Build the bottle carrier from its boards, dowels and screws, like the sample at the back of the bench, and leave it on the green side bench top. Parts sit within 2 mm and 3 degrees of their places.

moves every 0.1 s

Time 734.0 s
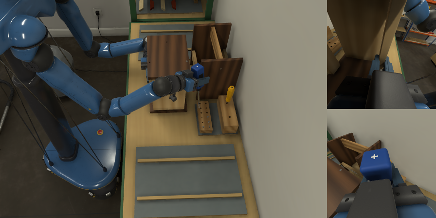C553 R545735470578533553561481423046e436764444 L486785503505529404400500495015e404777557

R469451512495497495500
R469451511497498496500
R469452511500499497500
R468454513503499499500
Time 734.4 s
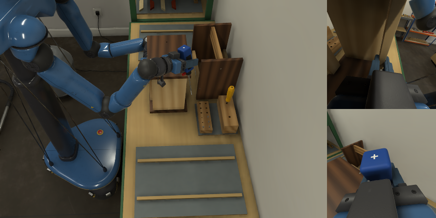C553 R533717474578531554562474426046e440762446 L486785503505529404400500495015e404777557

R466456516504498500500
R464460521505497502500
R463466527507495504500
R461475534507492506500
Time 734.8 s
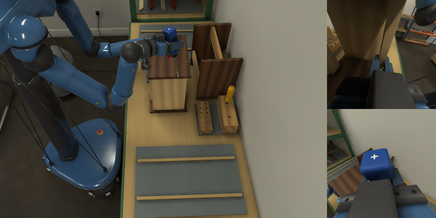C553 R516697484575528559565481426046e446757449 L486785503505529404400500495015e404777557

R460484539506490508500
R460493542505488509500
R462501541503487509500
R468508534502488507500
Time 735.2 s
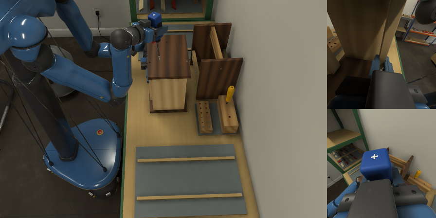C553 R499694501561532572577495437046e449754457 L486785503505529404400500495015e404777557

R475513526501490505500
R484514516500493504500
R492513508
R497510503500499501500
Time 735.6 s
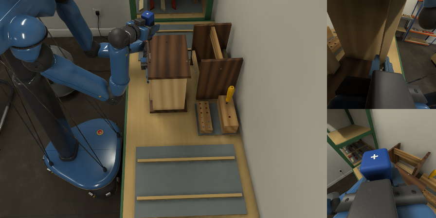C553 R491700509552535578583500445046e444758460 L486785503505529404400500495015e404777557

R499506501
hold
hold
hold
hold
